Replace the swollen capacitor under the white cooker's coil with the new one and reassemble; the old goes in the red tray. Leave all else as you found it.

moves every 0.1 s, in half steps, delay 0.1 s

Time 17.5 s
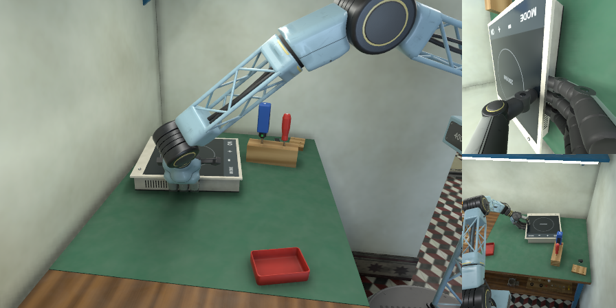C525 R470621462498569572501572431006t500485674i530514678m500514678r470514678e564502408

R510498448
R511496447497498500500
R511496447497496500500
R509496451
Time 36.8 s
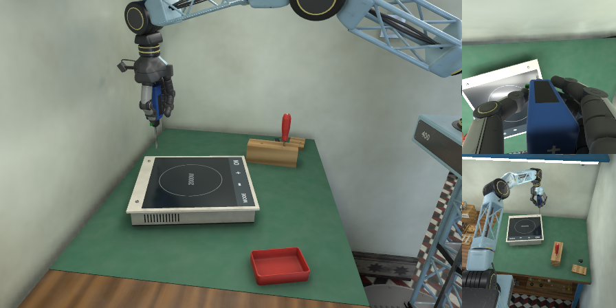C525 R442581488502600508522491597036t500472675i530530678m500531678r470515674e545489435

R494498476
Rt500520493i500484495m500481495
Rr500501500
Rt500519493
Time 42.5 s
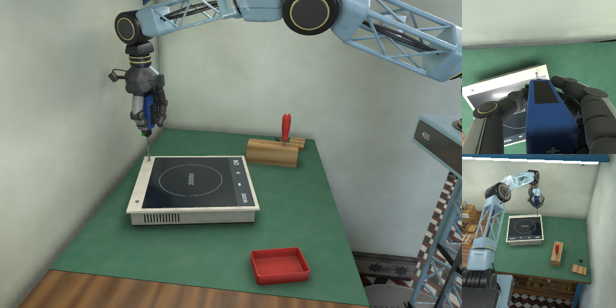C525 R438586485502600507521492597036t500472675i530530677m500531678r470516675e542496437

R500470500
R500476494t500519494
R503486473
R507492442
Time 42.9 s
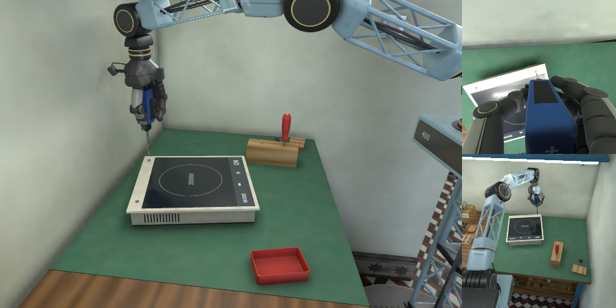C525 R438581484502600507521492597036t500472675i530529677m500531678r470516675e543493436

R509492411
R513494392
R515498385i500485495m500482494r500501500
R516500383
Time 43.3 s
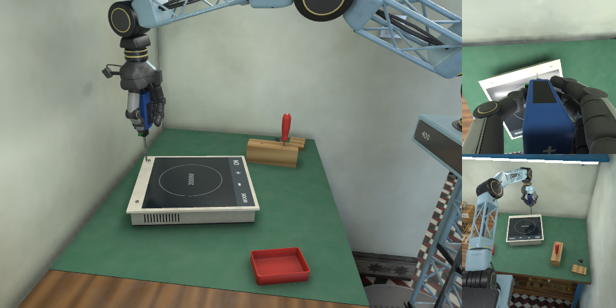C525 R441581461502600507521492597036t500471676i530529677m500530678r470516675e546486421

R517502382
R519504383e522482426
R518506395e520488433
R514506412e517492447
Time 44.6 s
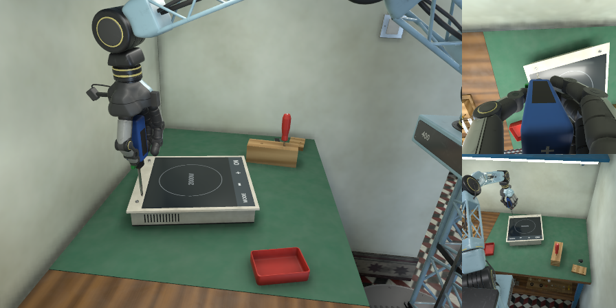C525 R446583426503600507522492597036t500471676i530529677m500530678r470516675e553480399

R500500500
hold
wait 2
R487500504497498500500
R478502506494498503500
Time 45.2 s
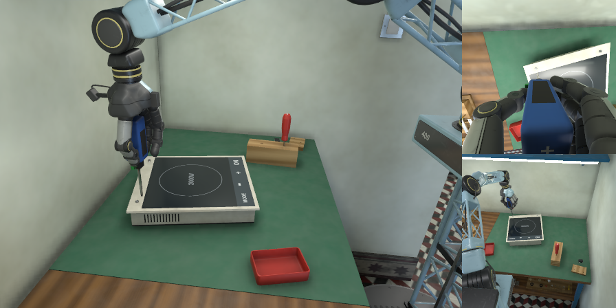C525 R446583426503600507521493597036t500471676i530529677m500530678r470516675e552481400

R484504506496500501500
R496502501
R500504497
R501508499
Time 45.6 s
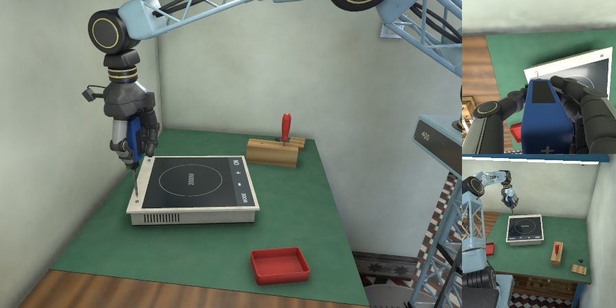C525 R443585427502600505521495598036t500471676i530529677m500530678r470516675e551483402

R501508501
R503506500
R500508500
R500508500
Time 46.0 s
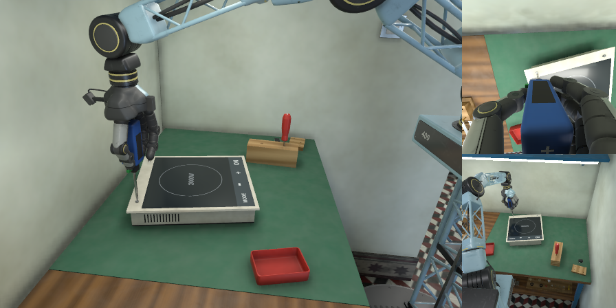C525 R443587427502600505521495598036t500471676i530529677m500530678r470516675e551484402

R500510500
R501514501
hold
hold
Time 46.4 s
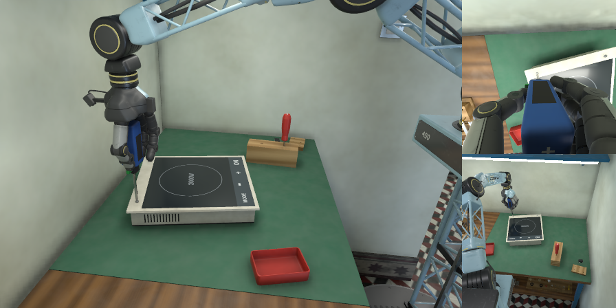C525 R443587427501600504521495598036t500471676i530529677m500530677r470516675e551484402

hold
hold
hold
Rt500521493i500485496r500499500
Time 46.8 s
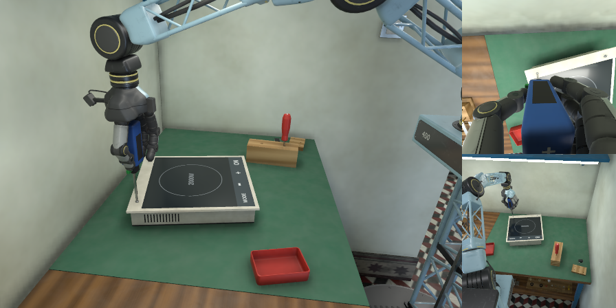C525 R443587427501600504521495598036t500471676i530529677m500530677r470516675e551484402

hold
hold
R500516500
hold
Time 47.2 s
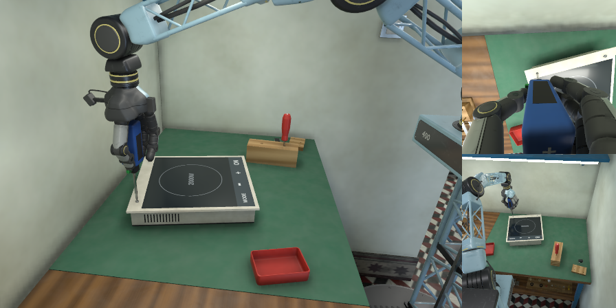C525 R443587427501600504521495598036t500471675i530529677m500530677r470516675e551484402

R501514501
hold
R501516501
hold
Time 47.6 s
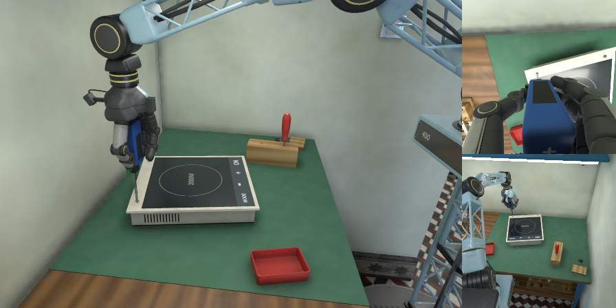C525 R443587427501600505521495598036t500471675i530529677m500530677r470516675e551484402

hold
R501514501
hold
hold
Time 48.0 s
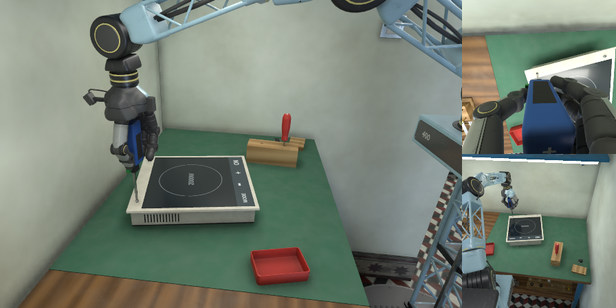C525 R443587427501600505521495598036t500471675i530529677m500530677r470516675e551484402

hold
hold
hold
hold
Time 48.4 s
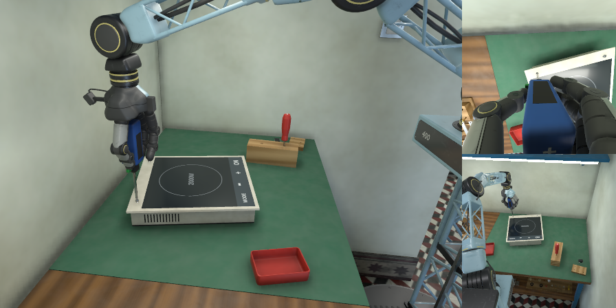C525 R443586427501600504521495598036t500471675i530529677m500530677r470516675e551484402

R500514500
hold
hold
hold
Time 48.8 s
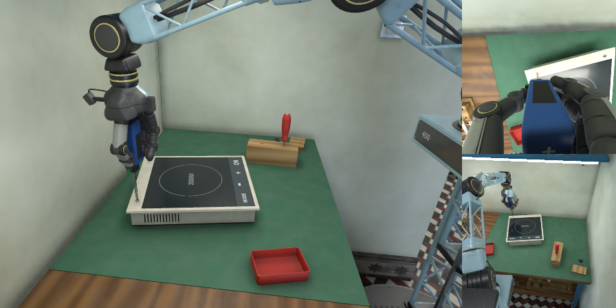C525 R443586426501600505521495598036t500471675i530529677m500530677r470516675e551484402

hold
hold
hold
hold
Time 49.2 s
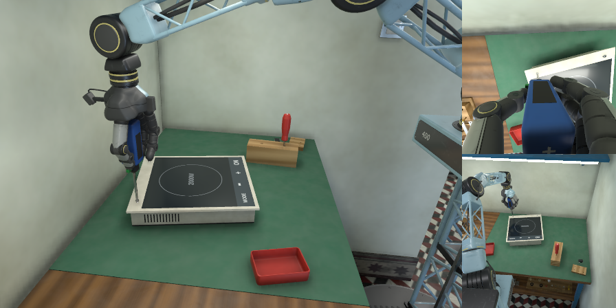C525 R443586427501600505521495598036t500471675i530529677m500530677r470516675e551484402

hold
hold
hold
hold
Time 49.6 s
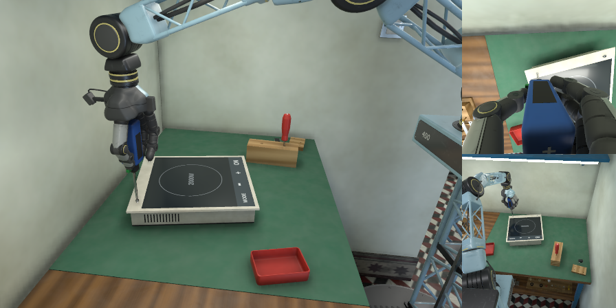C525 R443586426501600505521495598036t500471675i530529677m500530677r470516675e551484402

hold
hold
hold
hold
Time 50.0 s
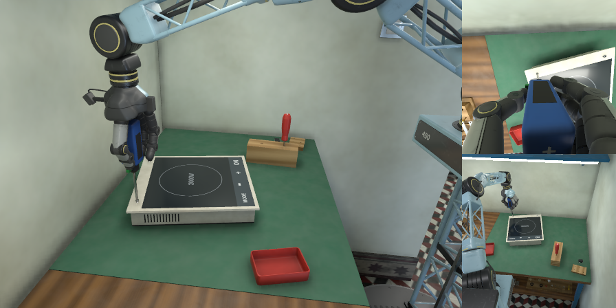C525 R443586426501600505521495598036t500471675i530529677m500530677r470516675e551484402

hold
hold
hold
hold
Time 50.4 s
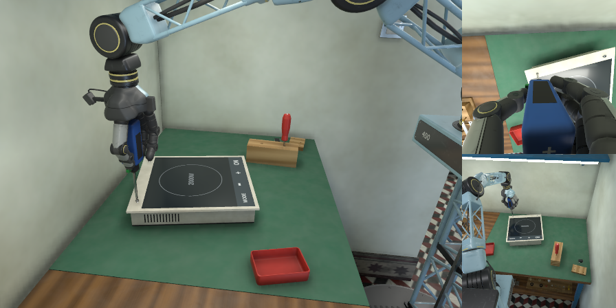C525 R443586426501600505521495598036t500471675i530529677m500530677r470516675e551484402

hold
hold
hold
hold
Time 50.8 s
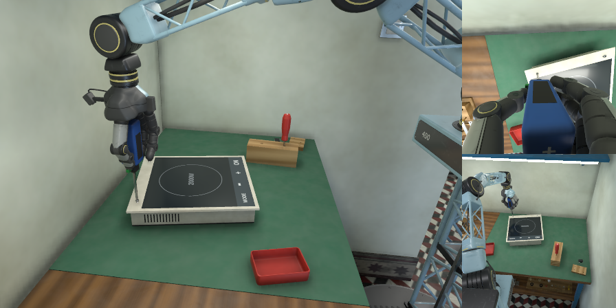C525 R443586426501600505521495598036t500471675i530529677m500530677r470516675e551484402

hold
hold
hold
hold
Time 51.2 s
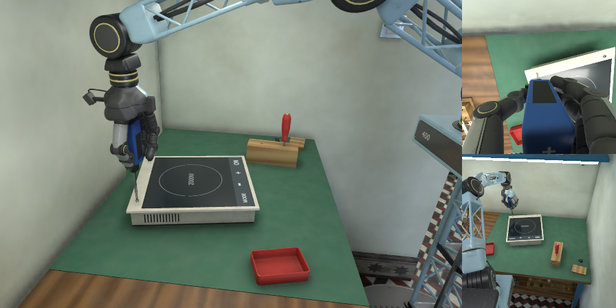C525 R443586426501600505521495598036t500471675i530529677m500530677r470516675e551484402

hold
hold
hold
hold
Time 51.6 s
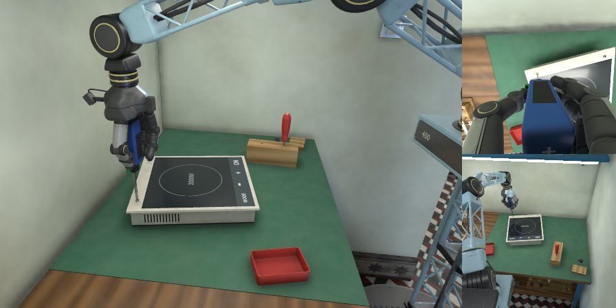C525 R443586426501600505521495598036t500471675i530529677m500530677r470516675e551484402

hold
hold
hold
hold
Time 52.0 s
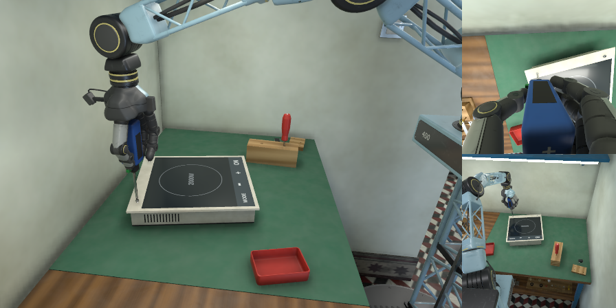C525 R443586426501600505521495598036t500471675i530529677m500530677r470516675e551484402

hold
hold
hold
hold
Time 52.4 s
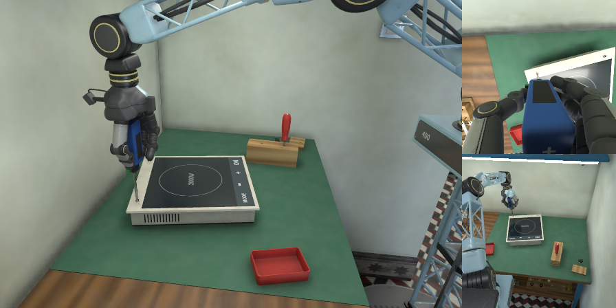C525 R443586426501600505521495598036t500471675i530529677m500530677r470516675e551484402

hold
hold
hold
hold
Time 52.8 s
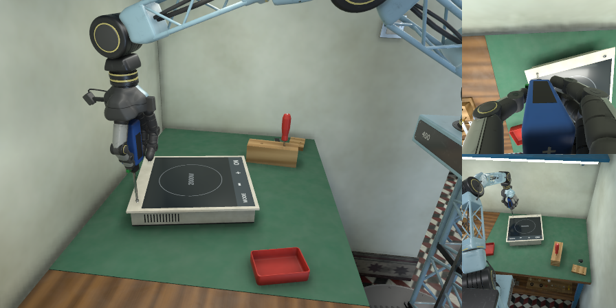C525 R443586426501600505521495598036t500471675i530529677m500530677r470516675e551484402

hold
R501504501
R501494501
R501482501
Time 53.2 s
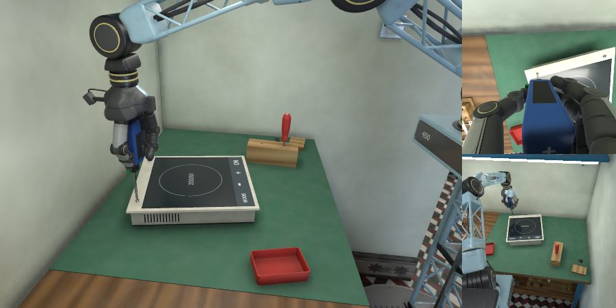C525 R443586427502600505521495598036t500471675i530529677m500530677r470516675e551483402

R500472500
R500470500
R504478499
R525490491
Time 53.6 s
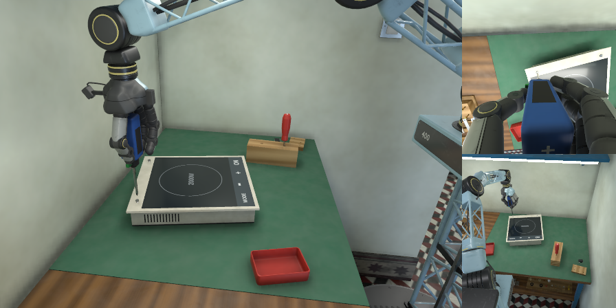C525 R444581427502600505521495598036t500471676i530529677m500530677r470516675e552481402

R550498484
R576500501
R592500530
R593498561
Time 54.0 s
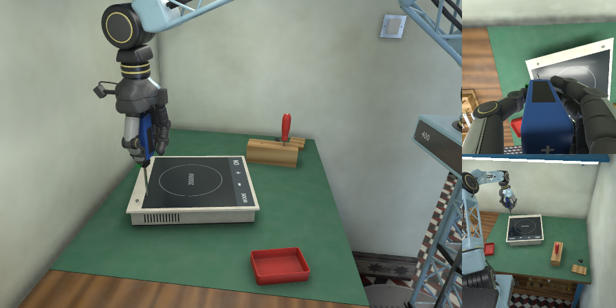C525 R458582428501600505521495598036t500471676i530529677m500530677r470515675e561468398

R585498577
R579498585
R579498588
R578496589e527462530
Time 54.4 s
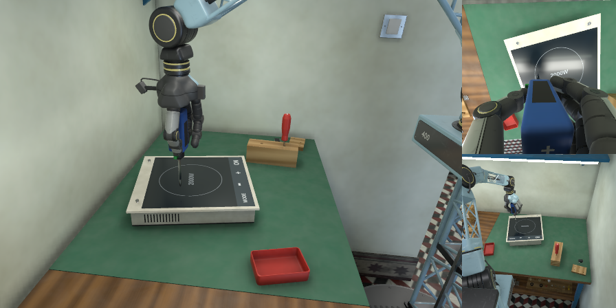C525 R474582443501600505521495598036t500471676i530529677m500530677r470515675e569456404

R578496589e524466530
R575496586500502497500
R578496586
R577498589
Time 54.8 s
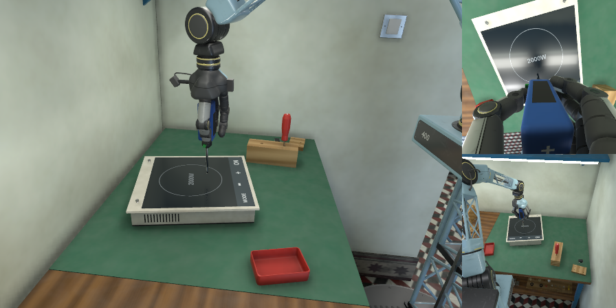C525 R491582462502600504522495597036t500471676i530529677m500530677r470515675e575448412

R577498589
R575496589
R573496590
R569498594
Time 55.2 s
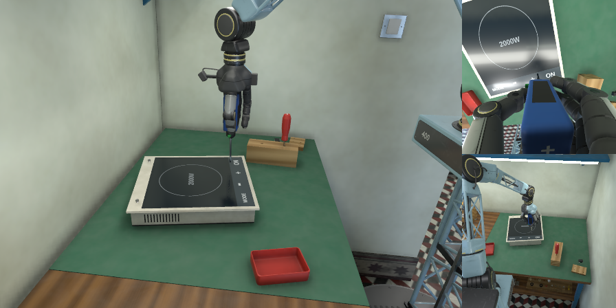C525 R508581482502600505522495597036t500471676i530529677m500530677r470515675e580443422

R564500595
R559500598
R557498599500502500500
R553500603
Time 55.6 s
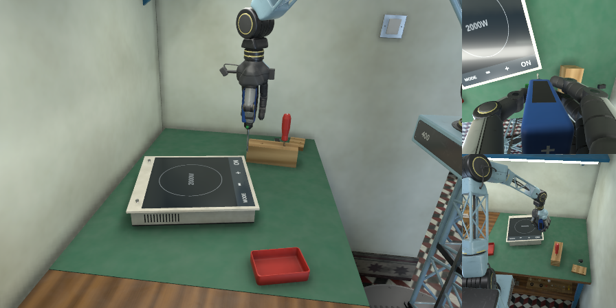C525 R522582503502600505522495597036t500471676i530529677m500530677r470515675e581441435

R550500603
R543500593
R537500580
R527500559
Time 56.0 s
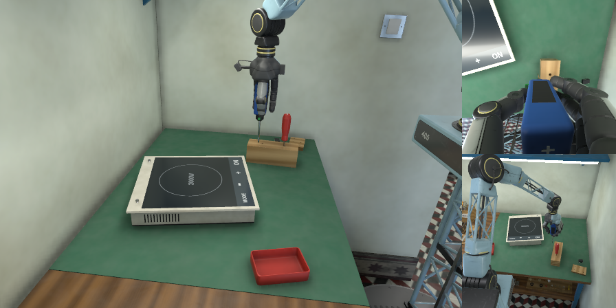C525 R533582527502600504523495597036t500471676i530529677m500530677r470515675e581442447

R518498541
R509496519
hold
hold
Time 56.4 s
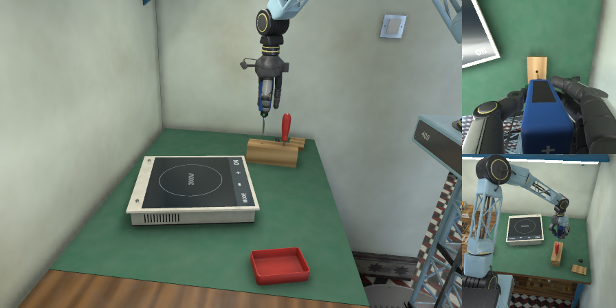C525 R535582532502600505523495597036t500471676i530529677m500530677r470515675e581443450

hold
hold
R501506499
R501514499500502503500
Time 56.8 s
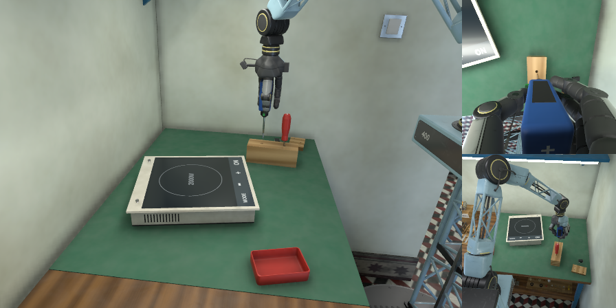C525 R536583532502600505523495597036t500471676i530529677m500530677r470515675e581443450

R500518500
R500518500500502503500
R500516497
R501514499
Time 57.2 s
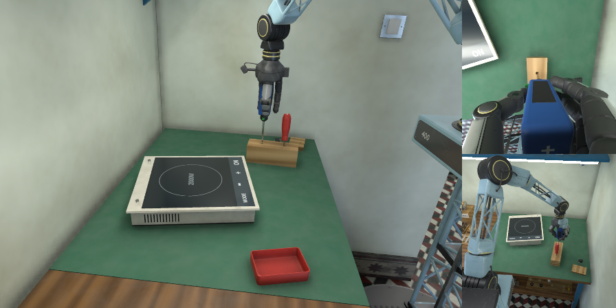C525 R536588532501600504524495597036t500471676i530529677m500530677r470515675e580444452

R500512500
R500512500
hold
Rt500520493m500483495r500501500
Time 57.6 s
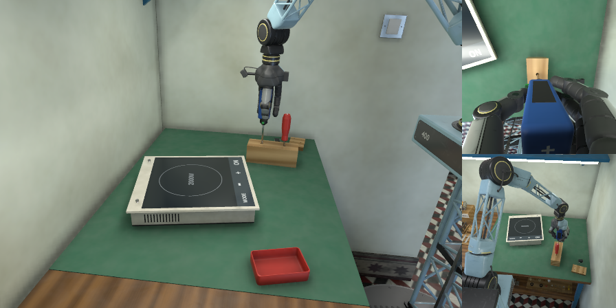C525 R536590532501600505524495597036t500471676i530529677m500530677r470515675e579445453

R500496500
hold
R500502500
R500516500e487512501
R500534500
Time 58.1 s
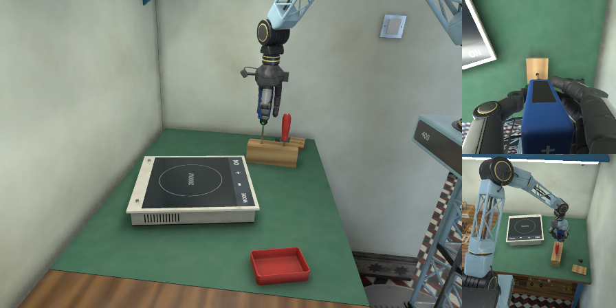C525 R535591532501600505524495597036t500471676i530529677m500530677r470516675e578446453

R499544499
R500546500
R501536499
R500526500500498500500
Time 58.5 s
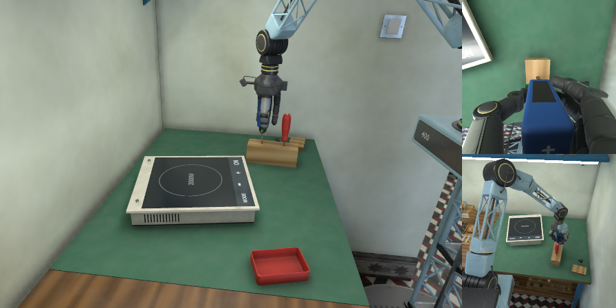C525 R535601532501600504524495597036t500471676i530529677m500530677r470516675e573451456

R500512500
hold
hold
hold
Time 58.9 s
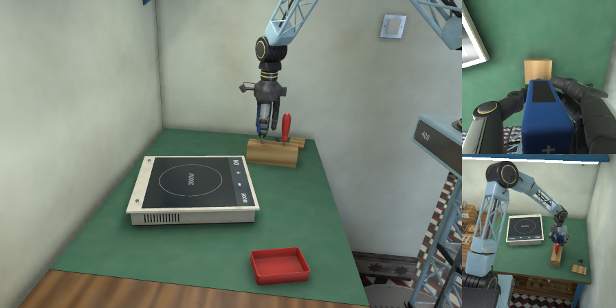C525 R535603532501600504523496597036t500471676i530529677m500530677r470516675e573452456

R500500500t500511497i500492498m500491498
Rt500499500i500499500m500499500
R500498500i500501500m500501500r500501500
hold
Rt500500499i500501500m500501500r500502500
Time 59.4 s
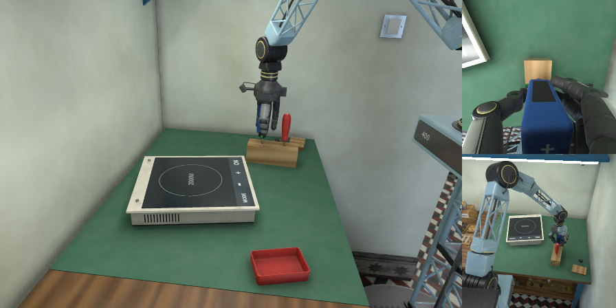C525 R535603532501600504523496597040t500469676i530531678m500532678r470517675e573452456

Ri500501500m500501500r500502500
Rt500495500i500505500m500505500r500506501
Rt500490500i500510500m500508500r500515502
Rt500489500m500509500r500518503
Rt500493500i500505500m500505500r500515502
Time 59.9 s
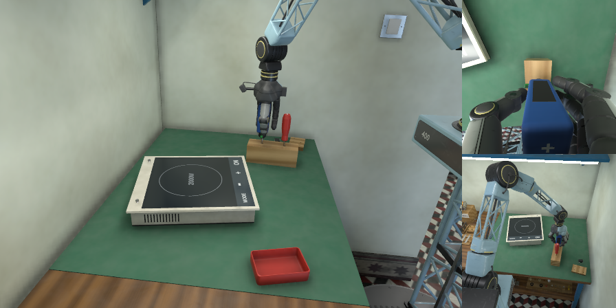C525 R535603532501600504523495597051t500463676i530537678m500538678r470527676e573452456

Ri500501500m500501500r500509501
Ri500499500m500499500
hold
Rm500499500
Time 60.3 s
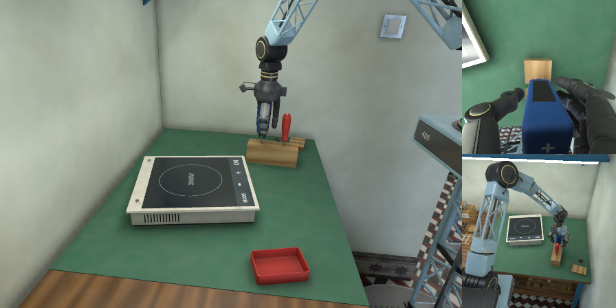C525 R535603532501600504523495597058t500459676i530540678m500540678r470538678e573452456

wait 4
R500484500
R500458500
R501426499500498500500
R501402501500496500500
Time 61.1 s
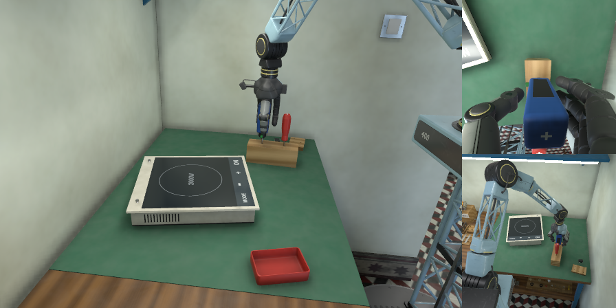C525 R535594532501600505523495597058t500459676i530540678m500540678r470538678e577448454

R501394501
R501402501499498499500
R500422500
R500444500499498499500
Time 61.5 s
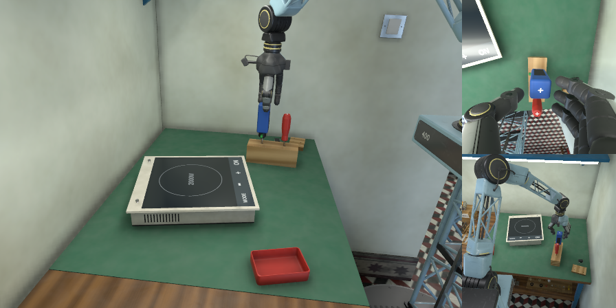C525 R536575532500600504521496598058t500459676i530540678m500540678r470538678e586439449

R500468500
R500486503
R499498501
hold
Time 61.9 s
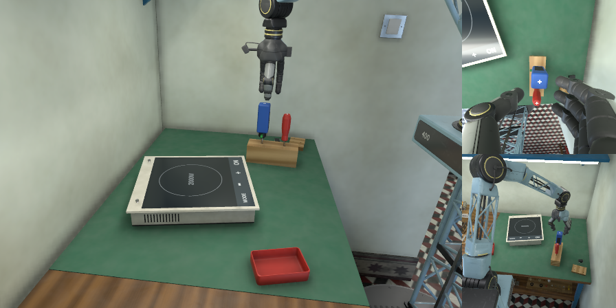C525 R535569532501600504520496598058t500459676i530540678m500540678r470538678e588437448

hold
Rt500497501i500505501m500502501r500506502
Rt500485505i500522503m500514504r500523503
Rt500467505i500550500m500532504r500554498
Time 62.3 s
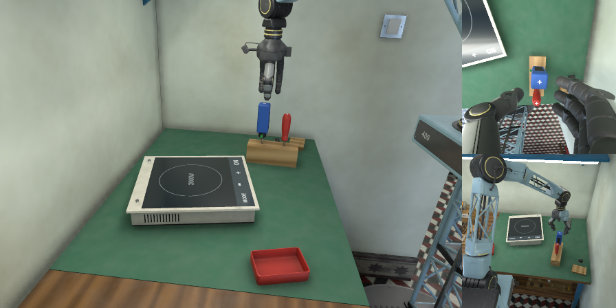C525 R535569532501600504520496598074t500451678i530553681m500548681r470552681e588437448

Rt500455500i500565488m500538501r500569485
Rt500461496i500555481m500536496r500560477
Rt500477495i500537480r500528485
Rt500490496r500514490
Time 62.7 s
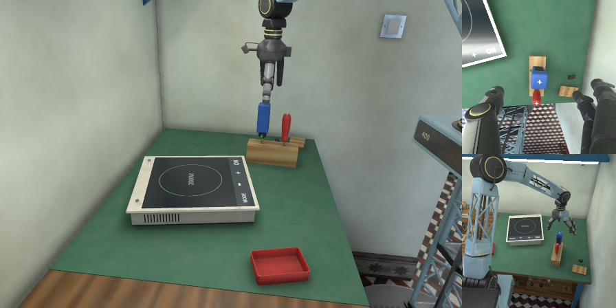C525 R535569532501600504520496598152t500411678i530614665m500587679r470617663e588437448

Rt500496498i500510492r500508494
Rr500506495
R486500494500502500500t500502500m500497500r500503497
R461504481500510500500t500506500m500493500r500501499
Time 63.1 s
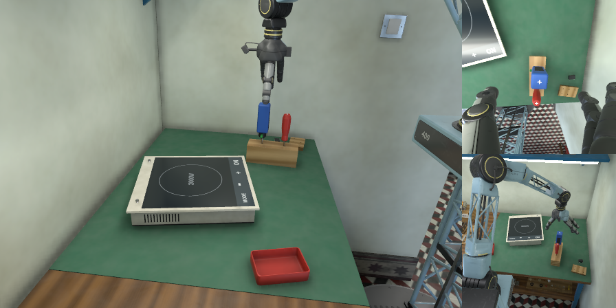C525 R534569532501600504521496598152t500408676i530624658m500589678r470623658e587438448

R432508467500518500500t500510500m500490500
R407512457501522499500t500510499m500490499
R395518452501526499500t500510499m500490499
R392524449503528500500t500508500m500490500
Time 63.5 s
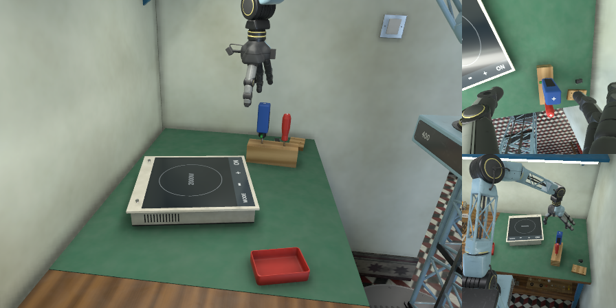C525 R516572523502600504537496593132t500420676i530624657m500576678r470625657e577445442

R398528452503526500500t500507500m500490500e440556463
R409530456501522501500t500507500m500489500e442556469
R417534462501520501500t500507500m500489500e449554476
R423536465501520501500t500507499m500489500
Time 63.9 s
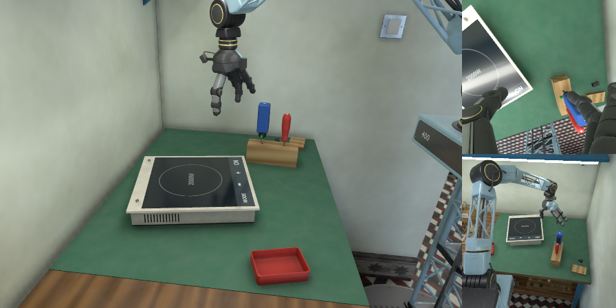C525 R495579513504600505553494584111t500429676i530624657m500563678r470625657e564458435

R425538465501520501500t500508499m500489500
R427540466500520500500t500508500m500488500
R428542468500520500500t500509500m500488497
R428544468501520501500t500509500m500488492
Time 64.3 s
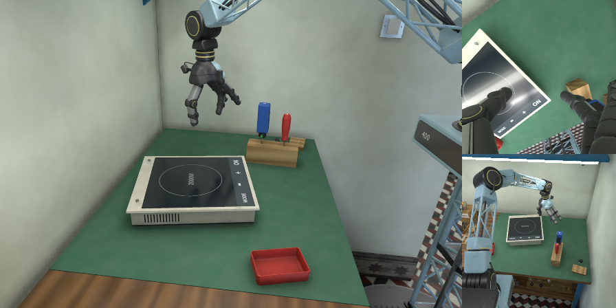C525 R477589505505600504567493574085t500438676i530624657m500547676r470625657e554471432

R428544465503520500500t500509500m500489487
R428544465501520501500t500509500m500490485
R427546466501518501500t500509500m500490490
R428544468500518500500t500510496m500490495
